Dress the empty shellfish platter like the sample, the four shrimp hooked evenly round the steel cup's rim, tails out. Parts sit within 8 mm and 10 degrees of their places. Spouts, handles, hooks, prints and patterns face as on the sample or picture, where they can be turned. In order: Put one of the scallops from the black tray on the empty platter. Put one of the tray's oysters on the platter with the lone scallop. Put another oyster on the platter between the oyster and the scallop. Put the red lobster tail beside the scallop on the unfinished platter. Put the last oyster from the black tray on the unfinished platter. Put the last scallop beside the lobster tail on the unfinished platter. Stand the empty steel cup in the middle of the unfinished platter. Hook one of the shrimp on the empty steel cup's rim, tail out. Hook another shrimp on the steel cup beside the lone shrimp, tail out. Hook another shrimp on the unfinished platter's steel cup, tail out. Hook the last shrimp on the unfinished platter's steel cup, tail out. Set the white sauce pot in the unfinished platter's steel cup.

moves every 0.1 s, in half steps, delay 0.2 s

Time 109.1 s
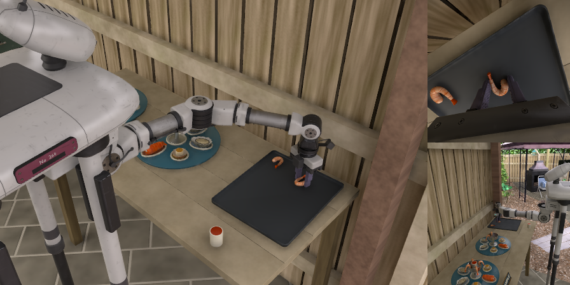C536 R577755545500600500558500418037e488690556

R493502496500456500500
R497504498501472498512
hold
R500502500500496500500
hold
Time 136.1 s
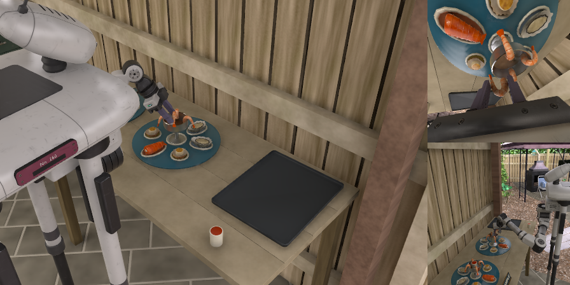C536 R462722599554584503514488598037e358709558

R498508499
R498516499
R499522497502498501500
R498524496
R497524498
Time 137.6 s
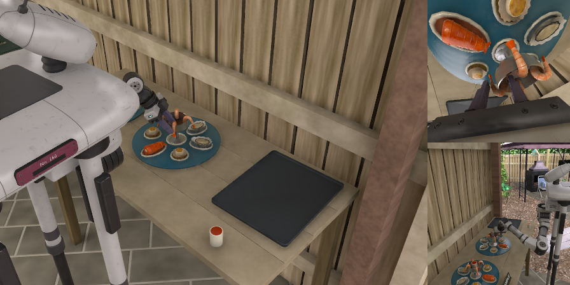C536 R462733598554584505512486598048e356715554

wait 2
R498492499
R499482497
R498462492
R499448487
R502450487499502502500
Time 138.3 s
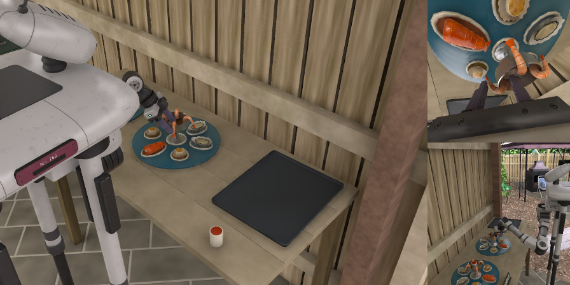C536 R462731598554584505512486598049e356714554

R505464482499506502503
R516482460499520504500
R527496436501532510500
R537502414501544513500e532484535
R542504399501552513503e548484543
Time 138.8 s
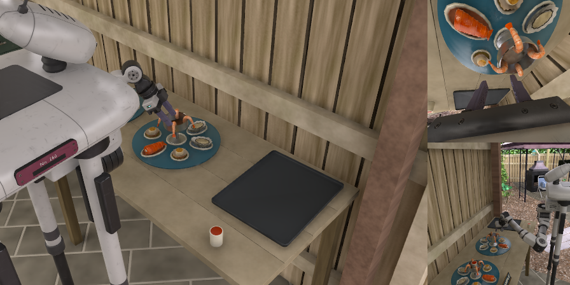C536 R463720592552585501519487597049e357707558

R542502391503554514500e557478549
R541502390505556515500
R539502392506556513500
R538502394506556513500
R536502394508556513500
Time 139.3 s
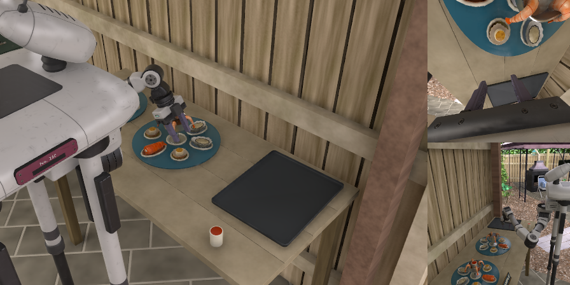C536 R474720565536592483563490577052e369701570

R534502393510554511500
R532500392511554509500e620468543
R534500393512556508500
R532502392513556506500
R531504394514556504500
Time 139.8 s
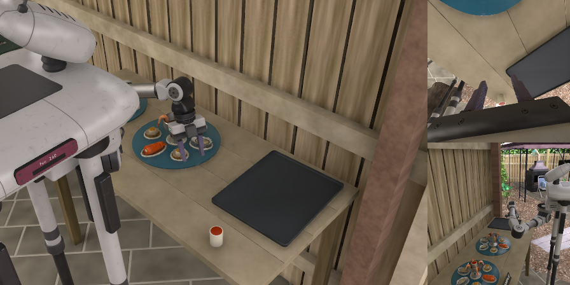C536 R485721536514596478594494534052e397691584

R529510393512556503500
R529522393513556502500e661474476
R529540393514556500500e662484460
R529554393513556499500e660496442
R526558398512552496500
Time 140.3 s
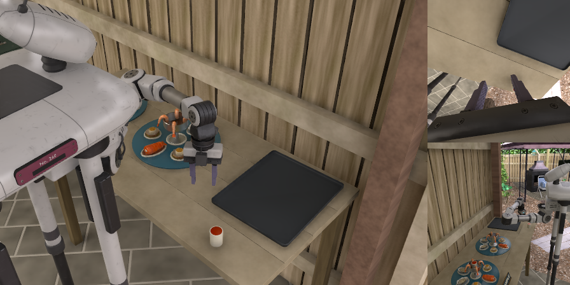C536 R494724506500599488598497481052e439680584

R523554410510546495500
R516538439507530497500
R509520468504516498500
R503508488
hold
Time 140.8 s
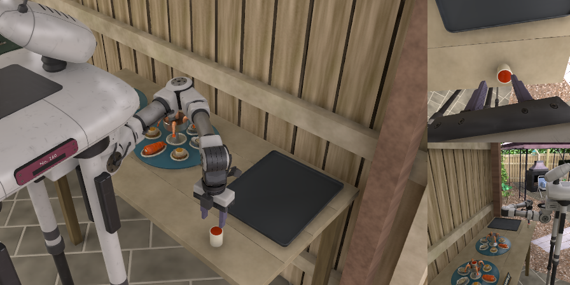C536 R500737481499600500580501441052e475679568

hold
hold
R503510499
R506522499
R507530497498500499500
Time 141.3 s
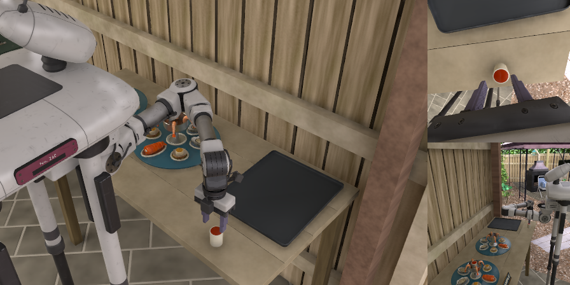C536 R501739479500600500579500439052e476680567

R507532497
R504530498
R501528498500500500497
R501522498500500500496
R500514500
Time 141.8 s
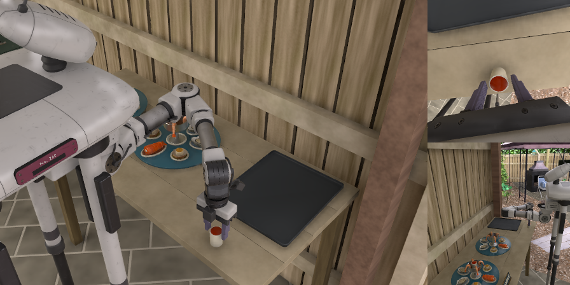C536 R502747479500600500579500439052e477683566

R500506500
hold
R500500500500500500497
hold
R500500500500500500497
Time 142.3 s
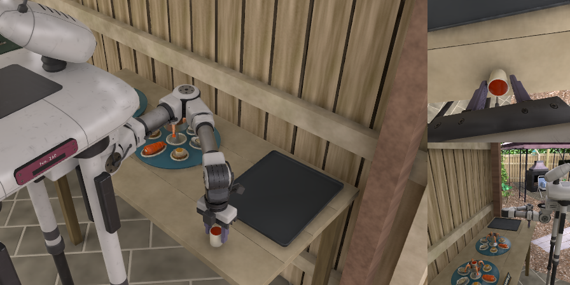C536 R502749479500600500579500439045e478685566

hold
R500500500500500500497
hold
R500500500500500500497
hold
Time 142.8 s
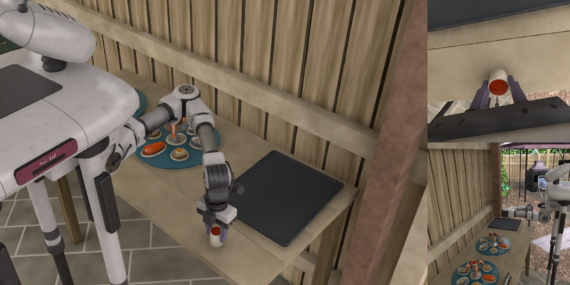C536 R502749479500600500579500439039e478685566

R500492500
R500482500
R501460503
R500440507e490478508
R495428526
R488424547500502500500
R482422575500504500500
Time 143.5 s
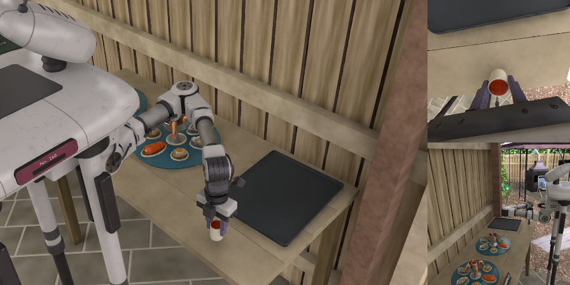C536 R502741479500600499579499439039e476681567

R479424594500504500500
R477424605500504500500
R475426608502504501500e376466543
R475434608502504501500e370452530
R474444605502504501500e373456520
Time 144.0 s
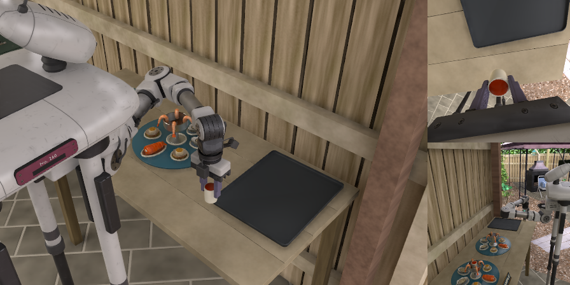C536 R497720500501600499577499436039e453674579

R474466605499506502500e374470511
R472486606499506502500e381486503
R472496606500504500500e388492496
R473500604503504499500e399490489
R471500603502504501500
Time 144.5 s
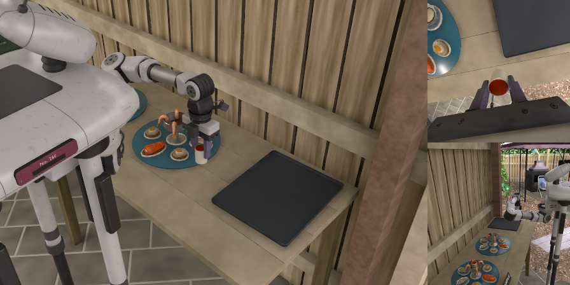C536 R490708530500600499574499432039e418665584

R469500602500506500500e422504485
R469500602e425494480
R469500602503504499500e440502482
R468500601502506501500e450496482
R468500601500506500500e452486478
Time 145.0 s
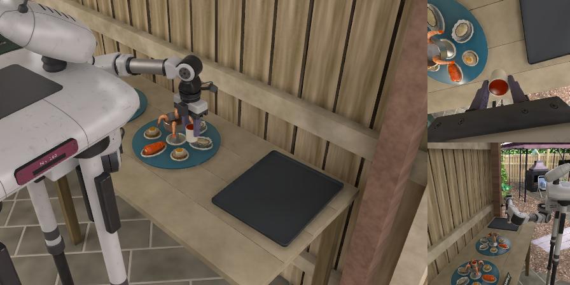C536 R481708558500600499571499430039e394665580

R468498601e463494483
R466500600502504501500
R466502600502506501500
R464508599501506498500
R467516591501504498500
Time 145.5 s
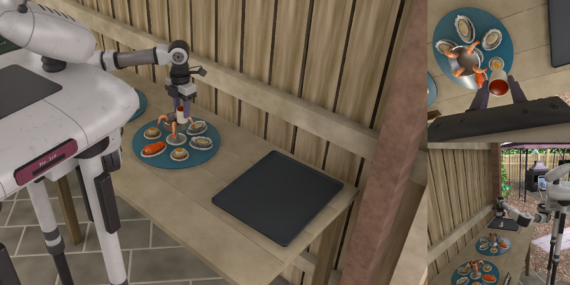C536 R472708586500600499568499426039e383665576

R472524580502504501500
R481528555
R491526528
R496518509
R499508502
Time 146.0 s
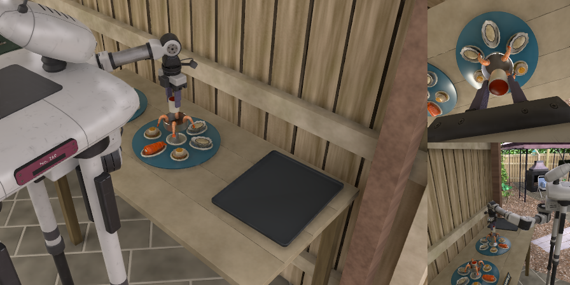C536 R463713608500600499565499424039e380670576

hold
R501500498
hold
hold
R503512499
R504524498
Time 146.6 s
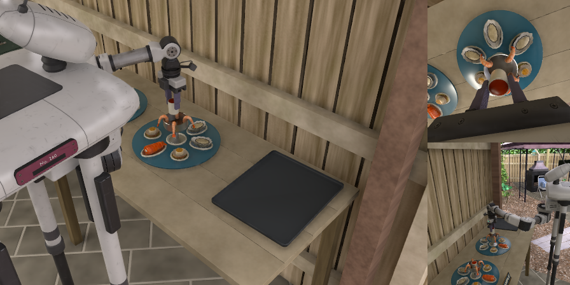C536 R463715609500600500565500424039e380671576

R507530497
R508532495
R507534497
R504534498
R501528498501500498500
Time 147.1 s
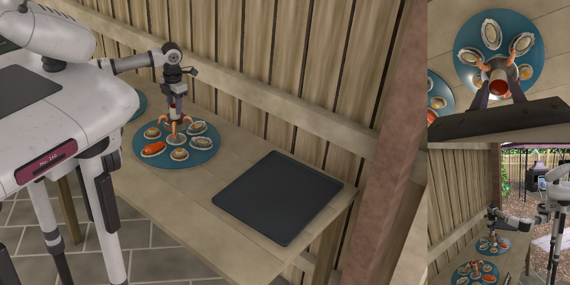C536 R464721609500600500565500424039e380674577

R500524500
R500520500
R500516500500500500509
R500508500
hold
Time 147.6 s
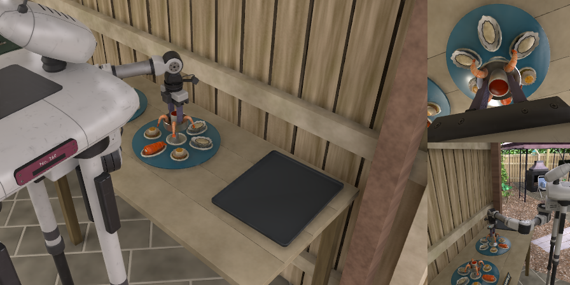C536 R465729608500600500565500424039e380678577

hold
hold
hold
R500492500
R500482500
R500460500
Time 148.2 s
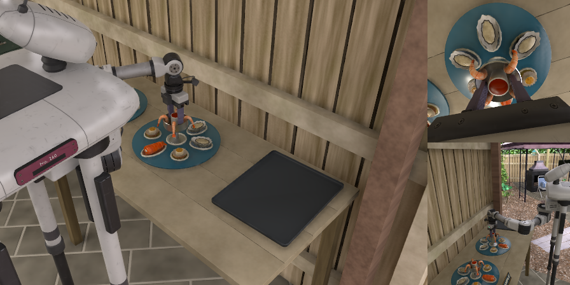C536 R465730608500600500565500424048e380679577

R500440500
R499428502
R499424502500500500540
R500424500499500502540e508442491
R500428500499500502540e512436489
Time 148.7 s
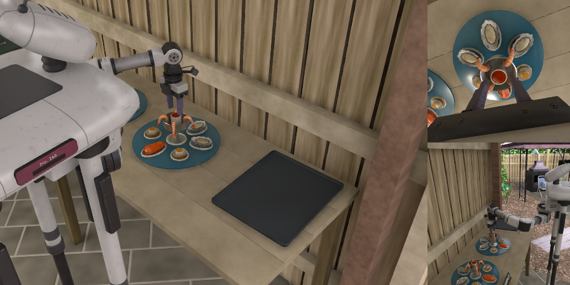C536 R465716608500600500565500424048e381670576

R502442501500500500540e508456491
R500462500500500500539
R499482502
hold
hold
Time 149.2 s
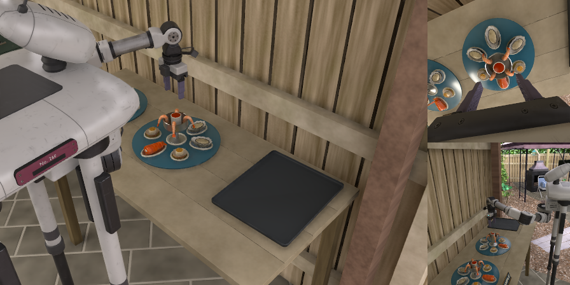C536 R465701608500600500565500424080e382660574

hold
hold
hold
hold
hold
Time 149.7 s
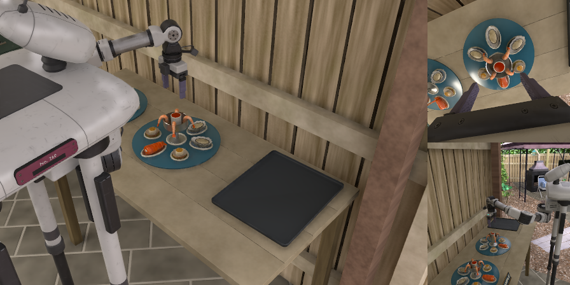C536 R465700609500600500565500424090e383660574

hold
hold
hold
hold
hold
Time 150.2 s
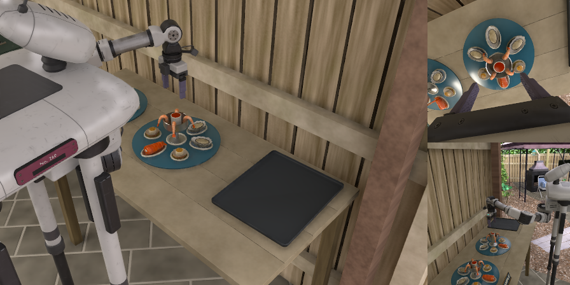C536 R465700609500600500565500424090e383660574

done
